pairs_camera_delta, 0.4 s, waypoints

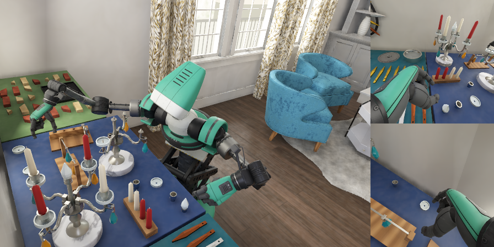R -647 44 1187, 6 93 36, -73 29 -63, 47, tips 15 4 124, 15 89 126, 7 43 74, -10 40 66, -22 39 59. L 52 241 932, -55 31 77, 71 -31 63, 14, tips 15 -26 124, 16 -68 126, 6 -43 74, -10 -40 66, -21 -39 59. Base. Camera 891, 9 -85 -52

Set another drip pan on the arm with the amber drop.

R: position x=-118 y=+25 z=+73 rotation rx=-5.5 ry=+23.5 rz=+11.0 thumb thumb_x=+0 thumb_y=+0 thumb_z=+0 index index_x=+0 index_y=+0 index_z=+0 middle middle_x=+0 middle_y=+0 middle_z=+0 ring ring_x=+0 ring_y=+0 ring_z=-1 little little_x=+0 little_y=+0 little_z=+0 | L: position x=+0 y=+0 z=+0 grip=+1 thumb thumb_x=+0 thumb_y=+0 thumb_z=+0 index index_x=+0 index_y=+0 index_z=+0 middle middle_x=-1 middle_y=+0 middle_z=+0 ring ring_x=+0 ring_y=+0 ring_z=+0 little little_x=+0 little_y=+0 little_z=+0 | base forward=+0 left=+0 turn_left=+0.0
